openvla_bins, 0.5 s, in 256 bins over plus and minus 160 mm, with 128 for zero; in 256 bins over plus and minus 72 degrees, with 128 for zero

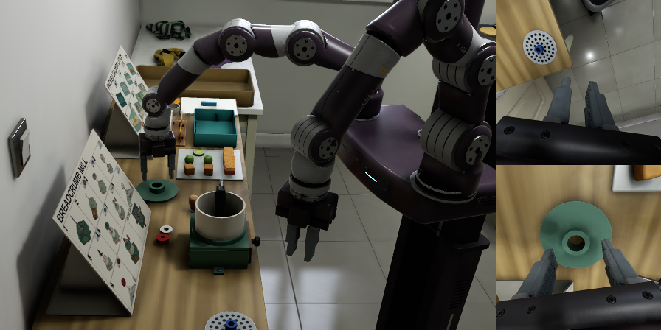R -254 26 1579, -6 87 49, 97 -7 24, 64. L 96 153 1012, -6 87 49, 90 26 -35, 23. Base. Camera 869, 7 -87 -48

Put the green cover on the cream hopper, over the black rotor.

127 128 129 128 128 128 174 128 128 128 128 128 128 63 128 128 128
